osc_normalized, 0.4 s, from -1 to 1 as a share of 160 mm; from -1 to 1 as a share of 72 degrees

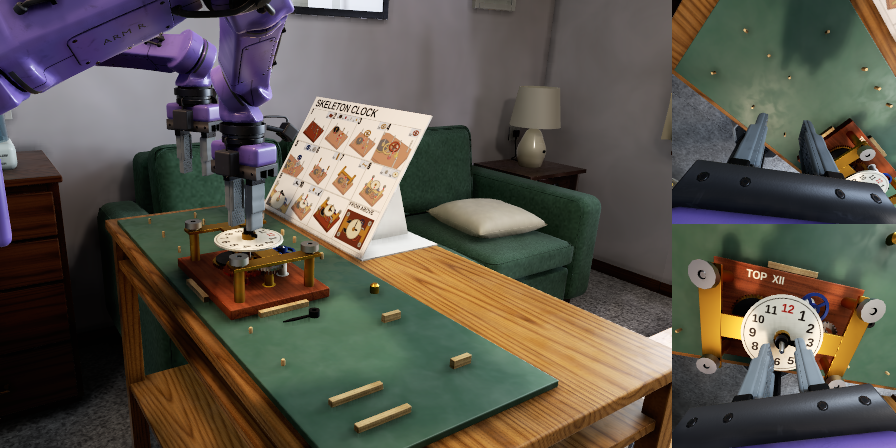R 454 -22 915, 0 0 -100, 38 -92 0, 28. L 469 242 947, 0 0 -100, 58 -82 0, 40. Base. Camera 109 -820 1179, 52 80 -30, 84 -54 3

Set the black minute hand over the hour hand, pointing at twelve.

[0.089, -0.374, 0.072, 0.001, -0.002, 0.230, 0.40, 0.000, 0.000, 0.000, 0.000, 0.000, 0.000, 0.14, 0.000, 0.000, 0.000]
